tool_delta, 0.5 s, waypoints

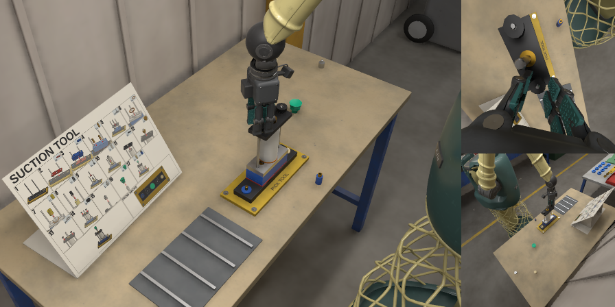R 78 814 959, 0 100 0, 27 1 -96, 33. Base. Camera 1058, 0 69 72, 100 -1 0

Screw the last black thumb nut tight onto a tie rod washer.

R501500500500500376500
